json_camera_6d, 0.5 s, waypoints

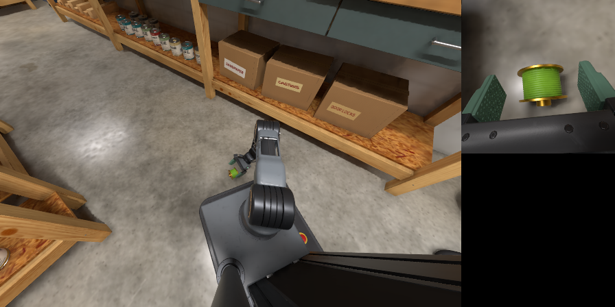R 28 108 1033, -71 62 35, -43 -77 48, 94. Base. Head -22 58. Camera 1029, 0 -53 -85
{"arm": {"position": [0.028, 0.108, 1.033], "rotation": [-0.561, -0.184, -0.807, -0.433, -0.766, 0.476], "gripper": 0.094}, "base": [0.000, 0.000, 0.000], "head": [-0.383, 1.013]}

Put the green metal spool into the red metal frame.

{"arm": {"position": [0.036, 0.138, 1.086], "rotation": [-0.563, -0.195, -0.803, -0.420, -0.769, 0.481], "gripper": 0.094}, "base": [0.000, 0.000, 0.000], "head": [-0.383, 1.013]}
